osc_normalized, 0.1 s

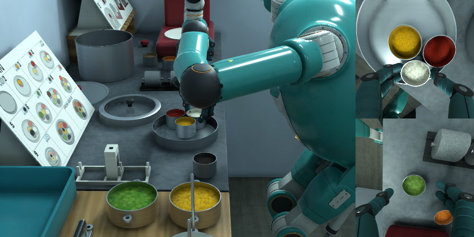R 397 -286 892, 0 0 -100, 98 22 0, 88, tips 0 -53 145, 12 52 147, -12 52 147. L 380 121 866, 0 0 -100, 67 -74 0, 52, tips 0 38 145, 12 -32 147, -12 -32 147. Base. Camera 327 1370 1463, 8 -89 -44, -100 -7 -3

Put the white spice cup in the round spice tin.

[0.000, 0.000, 0.000, 0.000, 0.000, 0.000, -0.39, 0.000, 0.000, 0.000, 0.000, 0.000, 0.000, 0.000, 0.000, 0.000, 0.000, 0.000, 0.023, 0.000, 0.000, 0.000, 0.09, 0.000, 0.011, 0.001, 0.000, -0.010, 0.001, 0.000, -0.010, 0.002, 0.000, 0.000, 0.000]
